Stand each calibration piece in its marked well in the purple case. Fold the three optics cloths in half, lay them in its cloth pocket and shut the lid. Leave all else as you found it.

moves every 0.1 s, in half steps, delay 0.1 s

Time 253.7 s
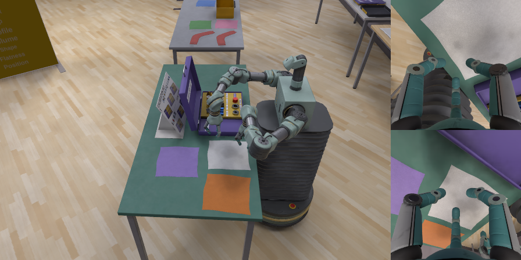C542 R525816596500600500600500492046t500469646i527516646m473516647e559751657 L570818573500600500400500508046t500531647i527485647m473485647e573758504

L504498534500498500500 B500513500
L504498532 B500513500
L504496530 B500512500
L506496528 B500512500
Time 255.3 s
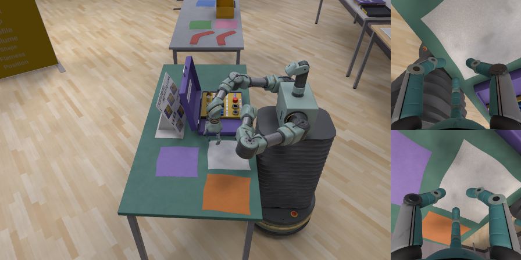C542 R524816580500600500600500492046t500469646i527516646m473516647e558751642 L570818573500600500400500507046t500531647i527485647m473485647e560757505

L502498506 B500502500
hold
hold
hold
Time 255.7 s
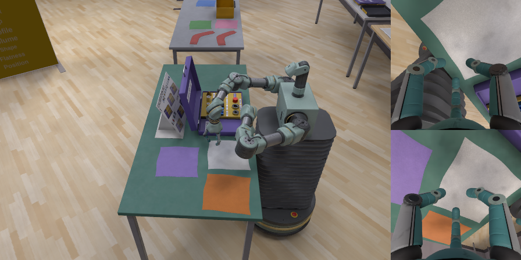C542 R524816580500600500600500492046t500469646i527516646m473516647e558751641 L570818573500600500400500507046t500531647i527485647m473485647e559758505

hold
R502508500 L502506502
R502520498 L500518502
R502534496 L500532502
R502544494 L498540502
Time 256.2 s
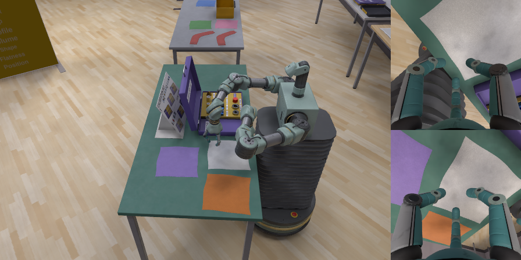C542 R524818579500600500600500492046t500469646i527516646m473516647e557753641 L570821573500600500400500507046t500531647i527485647m473485647e559760505

R501552492 L498546502
R501554492 L498546502
R502554494498498502500 L500548502
R502552496 L500546502
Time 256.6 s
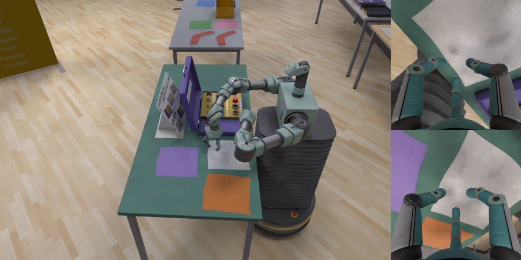C542 R524828577501600500600499492046t500469646i527516646m473516647e556760639 L570829573500600500400500507046t500531647i527485647m473485647e558766506

R504546500 L502540502
R504538502 L502534502
R502528502 L502524502
R502518502 L502516502
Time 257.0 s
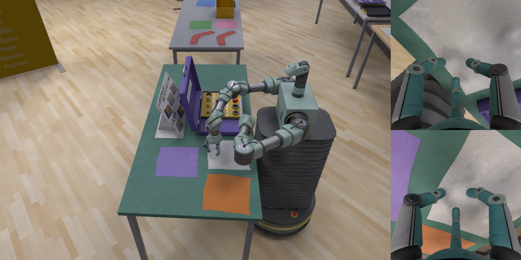C542 R524837577500600500600500493046t500469646i527516646m473516647e556765639 L569837573500600500400500507046t500531647i527485647m473485647e557771506

R502508502 L502508502
hold
hold
hold
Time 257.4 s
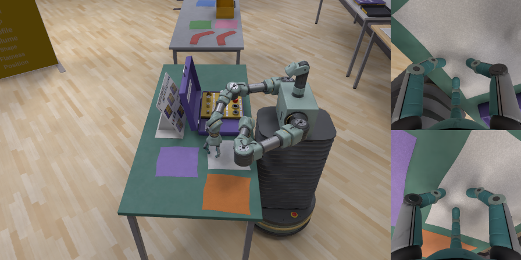C542 R524839577500600500600500493046t500469646i527516646m473516647e556766639 L569839574500600500400500507046t500531647i527485647m473485647e557772506

hold
R502500502 L502498502
R502502502 L502500502
R504504502 L502502502
R504502502 L502502502
R504504502 L502502502
